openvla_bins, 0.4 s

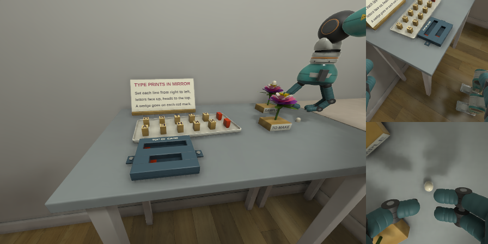R 410 -42 456, -1 90 44, 90 19 -38, 15, tips 0 -17 129, 12 16 131, -12 15 131. L -299 -65 61, 57 40 71, 58 42 -70, 126, tips 0 75 145, 12 -74 147, -12 -74 147. Base. Head -17 26. Camera 209, 0 -90 -44

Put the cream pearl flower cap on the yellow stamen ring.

130 147 135 128 128 128 30 128 128 128 128 128 128 128 128 128 128 128 128 128 128 128 255 128 128 128 128 128 128 128 128 128 128 128 128 128 128
